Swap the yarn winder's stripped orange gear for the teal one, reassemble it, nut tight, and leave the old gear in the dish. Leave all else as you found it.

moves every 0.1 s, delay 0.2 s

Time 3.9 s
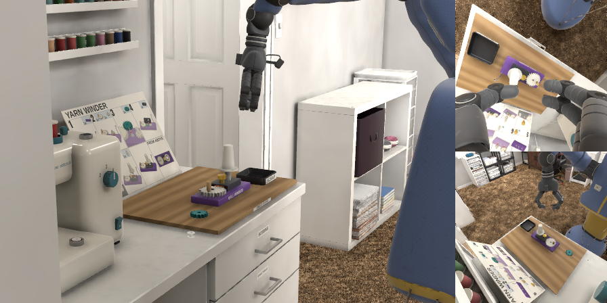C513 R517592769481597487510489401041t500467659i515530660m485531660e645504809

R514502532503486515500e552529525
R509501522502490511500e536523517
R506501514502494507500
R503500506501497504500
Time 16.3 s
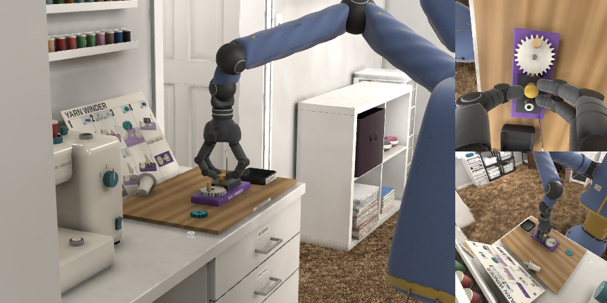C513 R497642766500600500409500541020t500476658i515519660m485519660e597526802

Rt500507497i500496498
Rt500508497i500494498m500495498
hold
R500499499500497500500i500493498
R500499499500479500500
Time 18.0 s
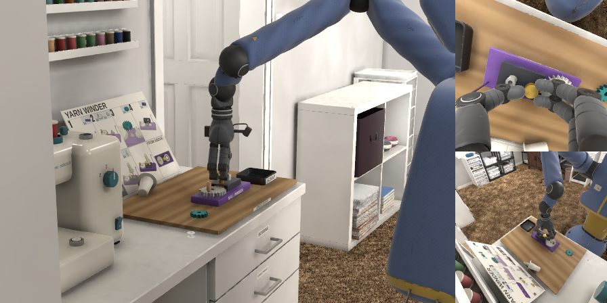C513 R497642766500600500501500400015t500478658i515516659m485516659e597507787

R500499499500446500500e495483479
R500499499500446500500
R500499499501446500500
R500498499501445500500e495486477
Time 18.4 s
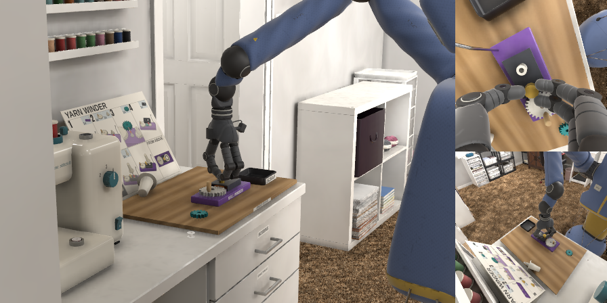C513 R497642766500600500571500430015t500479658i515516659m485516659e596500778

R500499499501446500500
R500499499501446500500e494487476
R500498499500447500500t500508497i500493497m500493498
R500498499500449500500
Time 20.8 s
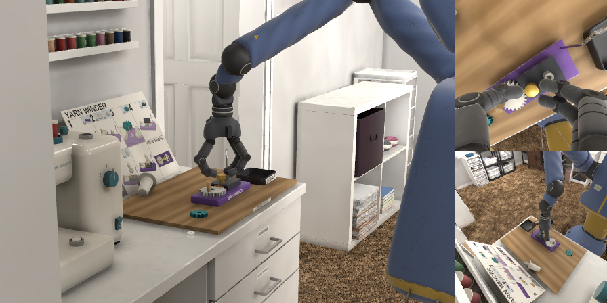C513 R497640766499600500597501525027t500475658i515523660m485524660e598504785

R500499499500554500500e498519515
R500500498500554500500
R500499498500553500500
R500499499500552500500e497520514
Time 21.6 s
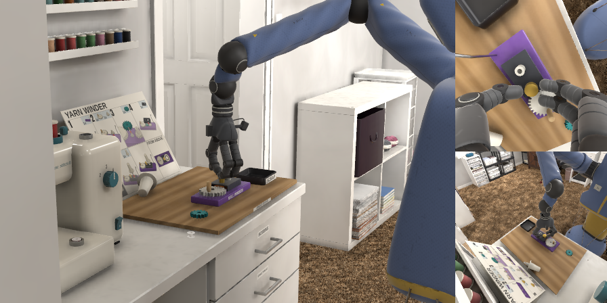C513 R497640766500600500529500404027t500475658i515523660m485524660e598519798

R500499499500551500500
R500500499500551500500e497518509
R500499499500551500500
R500498498500550500500
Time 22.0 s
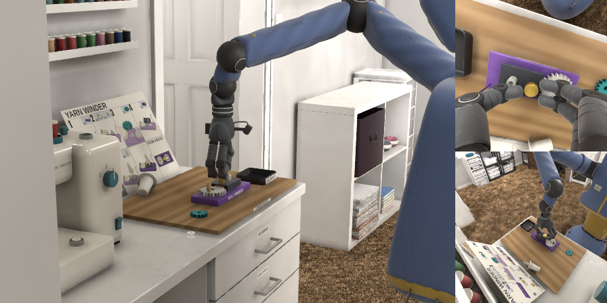C513 R497641766500600500456500410027t500475658i515523660m485524660e598526802

R501499499500551500500e497516507
R500500499500551500500
R500500498500551500500
R500501498500550500500t500505500i500496500m500497500e497516506
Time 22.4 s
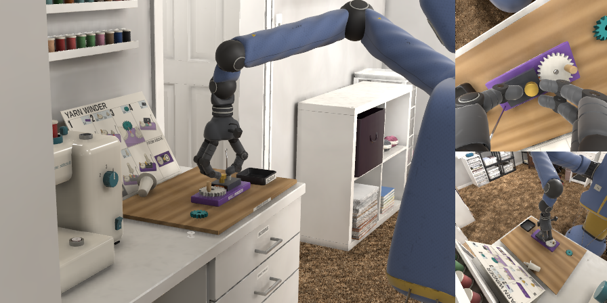C513 R497641766500600500407500463027t500475658i515523660m485524660e597532805

R500502499500550500500t500506500i500495500m500496500
R500502499500549500500i500495500m500496500e497515505
R500502499500534500500t500499500i500495500m500496501
R499501498500515500500m500496500
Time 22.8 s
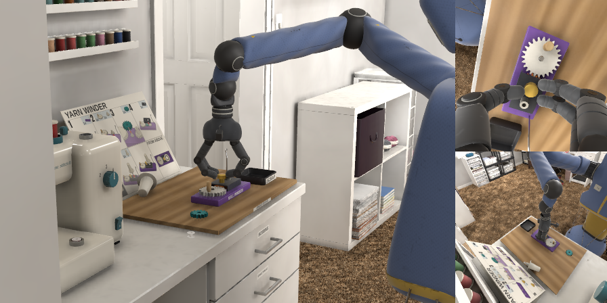C513 R498641766500600500406500534019t500478659i515519660m485520660e597538808

Rt500501499i500498499m500499499
R500500499t500506497i500498498m500498498
R500499499500498500500
R500499499500485500500t500504498m500499499e500482492
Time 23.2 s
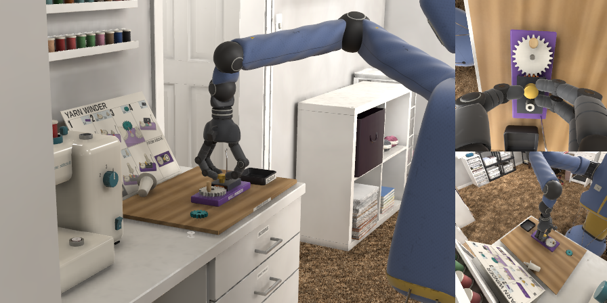C513 R497642766500600500411500546018t500477658i515517660m485518659e596539808

R500498500500467500500t500504498e501474488
R499497499501455500500t500505498i500498499m500499499
R499498499500450500500t500506498i500497499m500498499e500486492
R499498499500448500500t500507497i500496499m500497499
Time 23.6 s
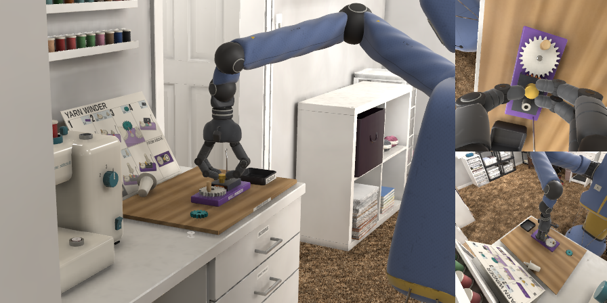C513 R497642766500600500400500509017t500478658i515517659m485517658e597532805

R499498499500448500500e500486492
R499498499500448500500t500509496i500494498m500495498
R499498499500448500500e499485490
R499498499500449500500m500494498e499489492
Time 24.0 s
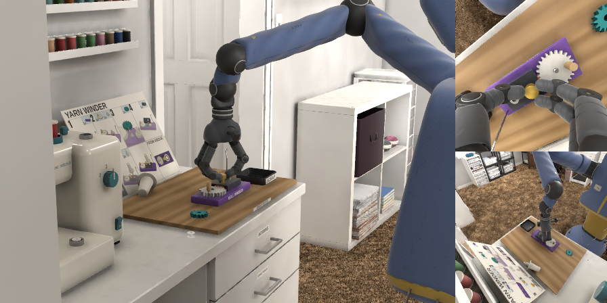C513 R497642766500600500420500440016t500479658i515516659m485517659e597525802

R500498498501451500500
R500499498500453500500
R500498498500452499500
R500498498501450499500
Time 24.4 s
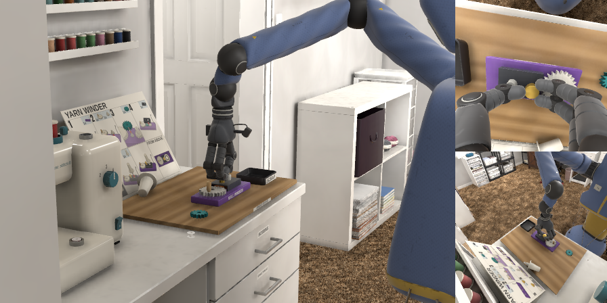C513 R497642766500600500478500402015t500479658i515516660m485517659e598520798

R500499498501449500500e497485487
R500499498500447500500
R500498498501446500500
R500499498501447500500e498484484
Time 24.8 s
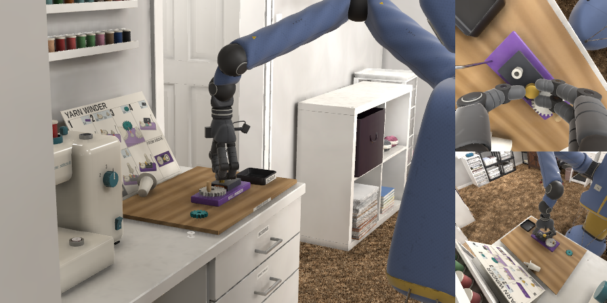C513 R497642766500600500550500413015t500479658i515516660m485517659e597514793

R501498498501447500500
R501498498500446500500e497483482
R501499499500446500500
R500498499501447501500
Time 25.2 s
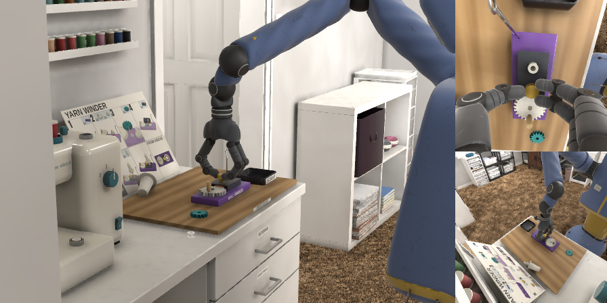C513 R497642766500600500596499473015t500479658i515516660m485517659e597507786

R500499499501447501500e496485480
R500499499501446500500
R500499499501446500500
R500498499500447500500
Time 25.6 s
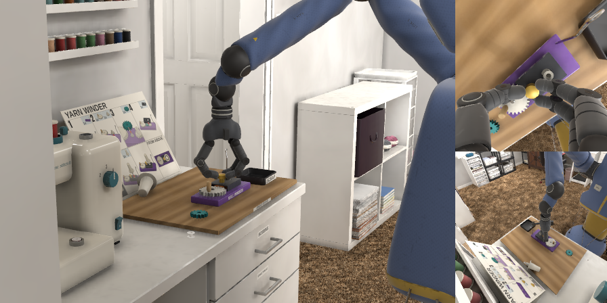C513 R497642766500600500588500548015t500479658i515516660m485517659e596499777

R500498499500447501500e495487478
R500498499500447501500
R500498499500448500500
R499498500500450500500e494494485
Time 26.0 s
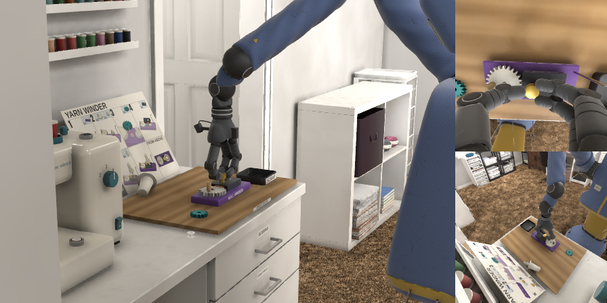C513 R497642766500600500529500596015t500479658i515516660m485517659e594493767

R499498500500462501500t500504499i500497499m500497499e497499496
R499498500500480501500t500501500i500499500m500499500e500504507
R499497500500506500500t500499500i500502500m500502500
R499495500500532500500t500497500i500503500m500503500
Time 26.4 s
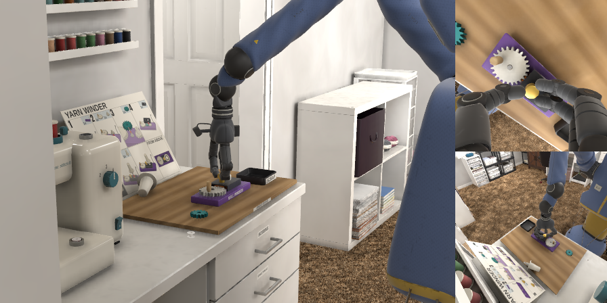C513 R498642766500600500476500597016t500478659i515516660m485517659e594491764

R499495499500549500500t500497499i500504500m500505500
R500496499500554500500t500497499i500504500
R501498499500555500500t500499500i500504500
R501499498500554500500
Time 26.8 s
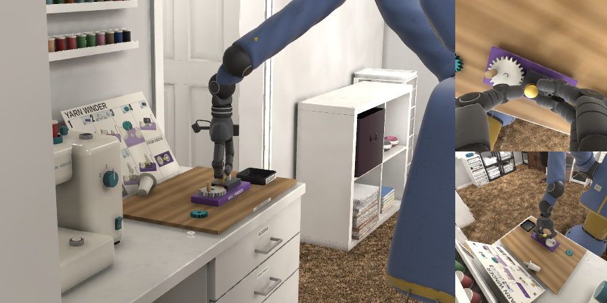C513 R497640766500600500534500594024t500475658i515520660m485522660e596495773

R500499498500554500500m500501500e501519522
R500499499500553500500i500501500
R500499499500553500500
R501499499500554500500e499519518
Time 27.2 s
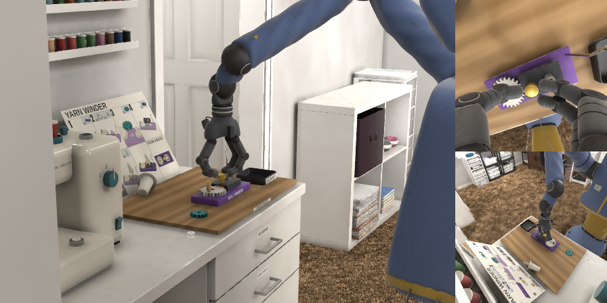C513 R497640766500600500590500543026t500475659i515523660m485523660e597502782

R500499499500554500500
R500499499500553500500
R500499498500553500500e498520516
R500499499500553499500
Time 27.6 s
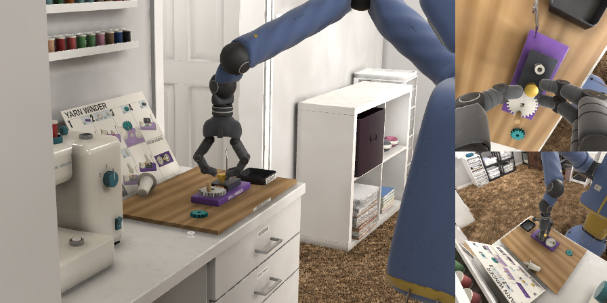C513 R497640766499600500594501467026t500475659i515523660m485523660e598510791

R500499498500553499500
R500500499500552500500e498519513
R500500499500551500500
R501499499500551500500
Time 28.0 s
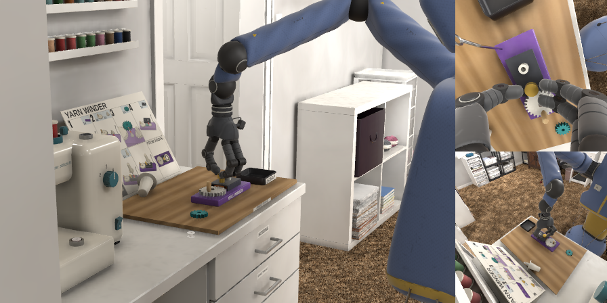C513 R497641766500600500545500411026t500475659i515523660m485523660e598517796

R501499498500551500500e498518510
R500499499500551500500
R500499498500551500500e496517508
R500499499500551500500
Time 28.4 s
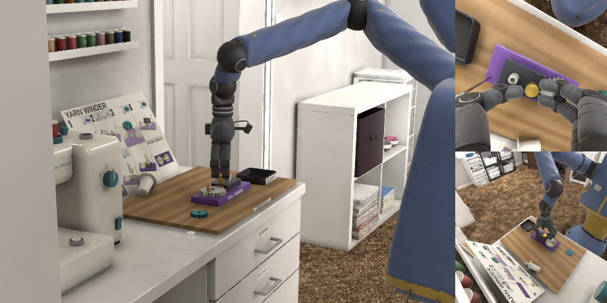C513 R497640766500600500473500404026t500475659i515523660m485523660e598524801

R500499499500551500500e497516508
R500499499500551500500
R500499499500551500500
R500500498500551500500e498516507
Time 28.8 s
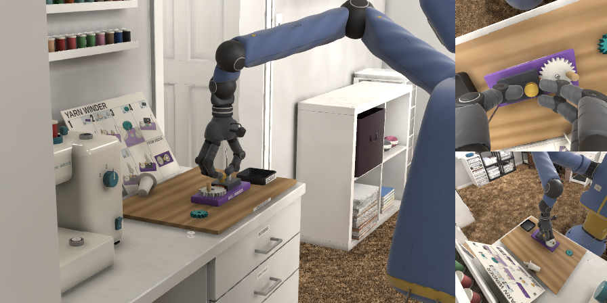C513 R497640766500600500415500448026t500475659i515523660m485523660e597530805

R500501498500551500500t500504500i500496500m500497501
R500502498500551500500t500506500i500495500m500496501
R500503499500550500500i500495500m500495500e497516506
R500503499500534500500t500499500i500495500m500495500
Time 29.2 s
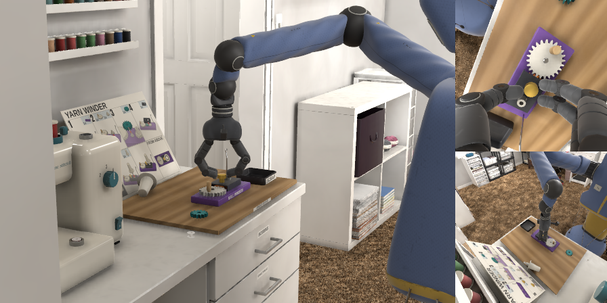C513 R497641766500600500402500519021t500477659i515520660m485521660e597537807

R499501499500514500500t500500499i500499499m500499499
Rt500504497i500497498m500498498
R500499499t500507497m500498498
Rt500507497i500497498m500497498
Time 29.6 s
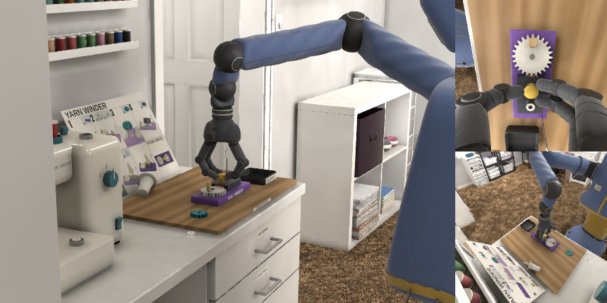C513 R497642766500600500412500548018t500477658i515517660m485517659e596539808

R499498499500485500500t500507497e501483492
R499498499500466500500i500496498m500497499e501475488
R499497499501454500500
R499498499500450500500t500509497i500494499m500496499e500485492
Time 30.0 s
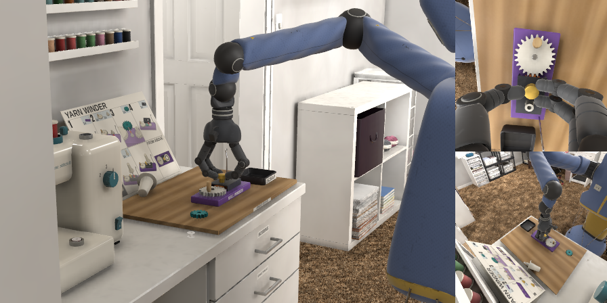C513 R498642766500600500404500528015t500479658i515517659m485516658e597534806

R499498499500448500500m500495498
R499498499500448500500e500485491
R499498499500448500500
R499498498500448500500i500495497e499485490
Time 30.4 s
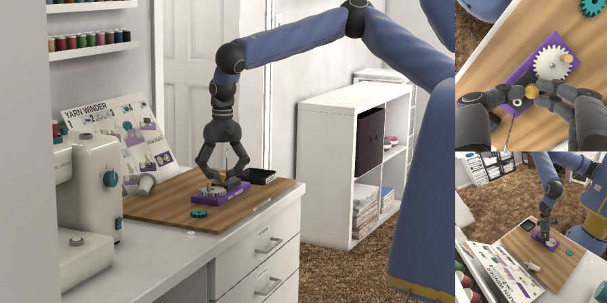C513 R497642766500600500410500457014t500479658i515516660m485516659e597527802

R499499498500448500500t500508496
R500498498501451500500e498493494
R500499498501453500500
R500499498500452500500
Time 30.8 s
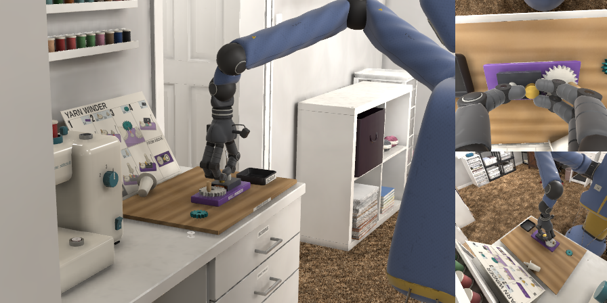C513 R497642766500600500461500408014t500479658i515517660m485516659e597522799

R500498498500450500500e499486489
R500498498500448500500
R500498498501447500500e498483485
R501498498501446500500
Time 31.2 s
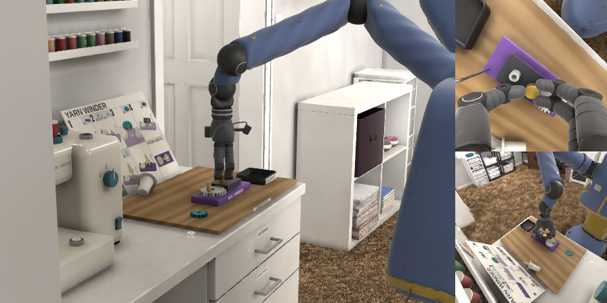C513 R497642766500600500531500405014t500479658i515517659m485516659e597516795

R501498498500446500500e498483484
R501498498500446500500
R501498498500447500500
R501498499500446500500e497484483
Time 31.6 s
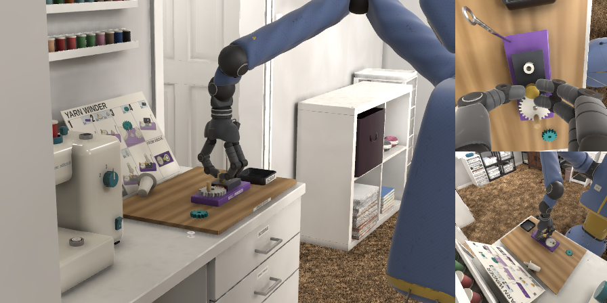C513 R497642766500600500589500454014t500479658i515517659m485516659e597508788

R501498499500446501500
R501498499501446501500
R501498499501447500500e496485479
R500498499501447500500
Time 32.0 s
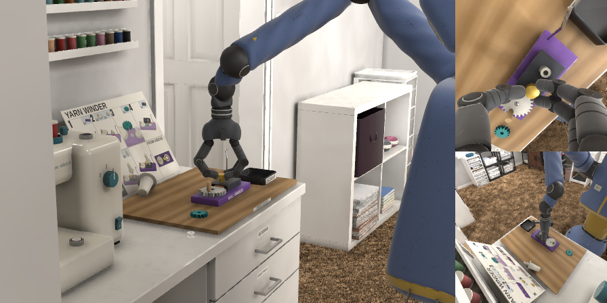C513 R497642766500600500595500530014t500479658i515517659m485516659e596501780

R500498499500447500500e495486478
R500498500500446500500
R500498500500446500500
R500498500500448500500
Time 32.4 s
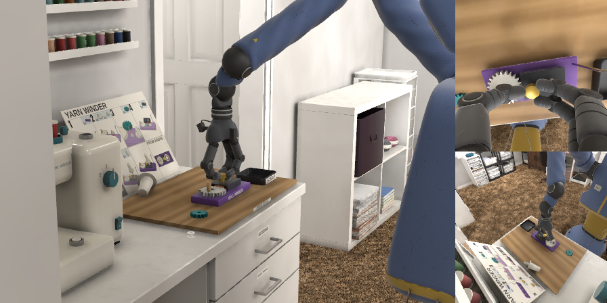C513 R497642766500600500547500588014t500480658i515517659m485516659e595494770

R499498500500450500500
R499498500500462500500t500504498i500497499m500497499e497498494
R499497500500481501500t500499500i500499500m500499500e501505507
R499496500500506501500t500498500i500501500m500501500
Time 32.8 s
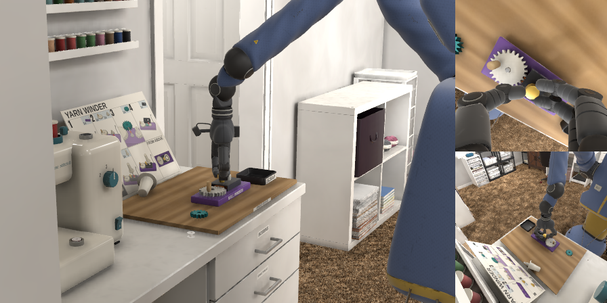C513 R498642766500600501480500598015t500479658i515517660m485516659e593490763

R499495500500532500500t500498500i500503500m500503500
R499495499500549500500t500497500i500505500m500505500
R500496499500555500500t500497499
R500497499500555500500t500498500i500503500m500503500
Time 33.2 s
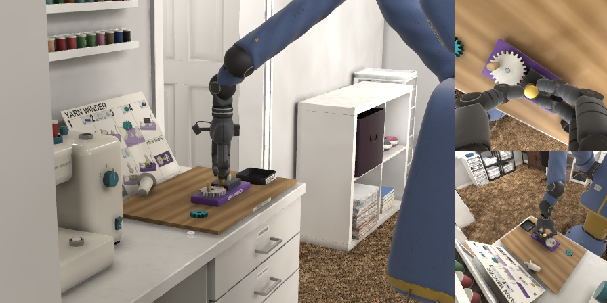C513 R497641766500600500515500599021t500476659i515520660m485519659e595494770

R500499499500554500500i500502500m500503500
R500500498500554500500t500501500e500519523
R501500498500554500500m500502501
R500499499500553500500
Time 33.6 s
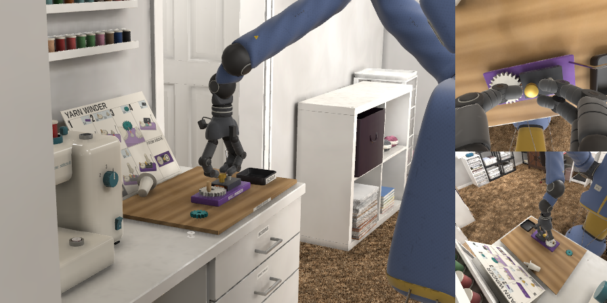C513 R497640766500600500581500559026t500474659i515523660m485522659e597501780

R500499499500554500500e500520519
R500499499500554500500
R500499499500554500500e499519516
R501499499500553500500
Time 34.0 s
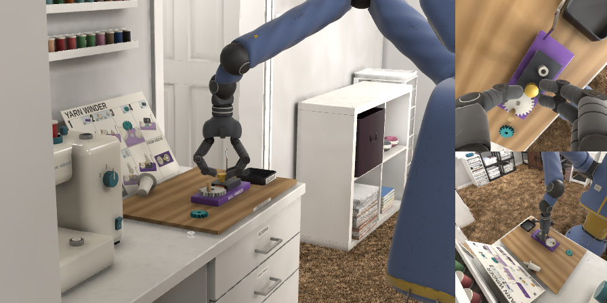C513 R497640766499600500599501485026t500475658i515523660m485523660e598508789

R500499499500552500500
R500499499500551500500e497519513
R500499499500551500500
R500499498500551500500e497518511
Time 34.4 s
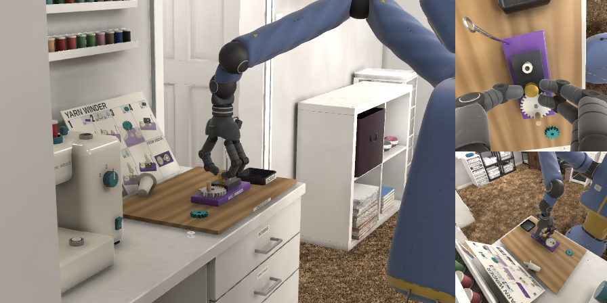C513 R497640766499600500561501421026t500475658i515523660m485523660e598516795

R501499498499551500500
R500499499499551500500e497518510
R500499499500551500500
R500499498500551499500
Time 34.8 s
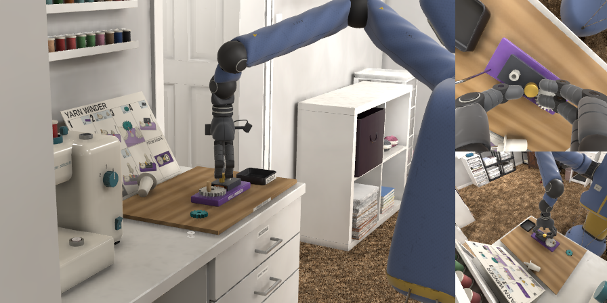C513 R497640766499600500491500400026t500475658i515523660m485523660e598522800

R500499498500552500500e497517509
R500500499500552500500
R501499499500551500500
R501499499500551500500e498516507
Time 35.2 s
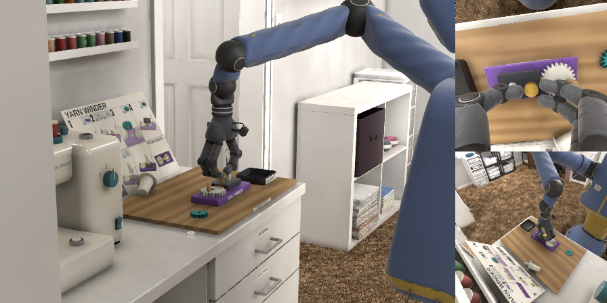C513 R497640766500600500426500433026t500475658i515523660m485523660e597529804

R500500499500551500500
R500501498500551500500t500503500i500498500m500497500e497515506
R500503499500551500500t500505500i500495500m500495500
R500502498500550500500t500505500m500495500
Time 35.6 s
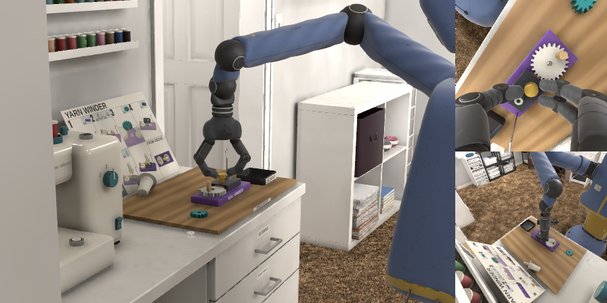C513 R497641766500600500400500501025t500476658i515523660m485523660e597535807

R500502498500536500500t500499500i500495500m500495500e497513504
R499501499500517500500t500500499i500500499m500500499
Rt500503498i500499499m500498499
Rt500508496i500497498m500496497
